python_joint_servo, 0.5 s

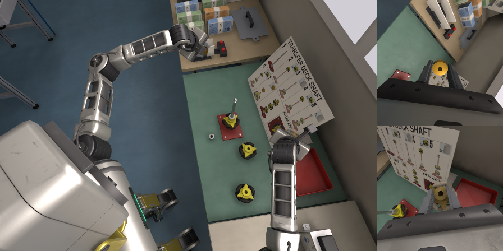R joints 78 17 -71 72 -132 61 37, 669 -30 228, 69 24 -69, 33 -94 0, 31. L joints 101 63 -88 85 -112 75 124, 584 443 307, 57 23 -79, 79 13 60, 35. Torso joints 405. Base. Camera 237 -134 958, 16 42 -89, 86 -50 -8
right.servo_j([1.363, 0.298, -1.247, 1.259, -2.306, 1.071, 0.644])
right.gripper.move(0.031)
left.servo_j([1.765, 1.106, -1.530, 1.475, -1.959, 1.312, 2.163])
left.gripper.move(0.035)
torso.move(0.405)
base.move(0.000, 0.000, 0.000)

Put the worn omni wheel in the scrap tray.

right.servo_j([1.300, 0.278, -1.285, 1.171, -2.558, 1.163, 1.008])
right.gripper.move(0.022)
left.servo_j([1.765, 1.107, -1.530, 1.476, -1.959, 1.313, 2.164])
left.gripper.move(0.025)
